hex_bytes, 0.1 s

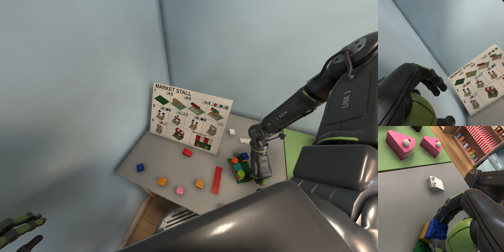R 308 591 195, 0 100 0, 15 0 -99, 26, tips 13 25 124, 23 65 125, 6 66 125, -10 43 56, -22 42 51. L -344 366 -5, 33 64 69, -29 77 -57, 42, tips 15 -18 124, 24 -76 126, 6 -75 125, -10 -40 66, -21 -39 59. Base. Head -19 51. Camera 637, 0 77 63, 100 0 0

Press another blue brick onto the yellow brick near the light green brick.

800800800800800800B9480D7E48018018288018008288028008008008008008008008008008008008008EA800800800800800800800800800800800800800800800800800800800800
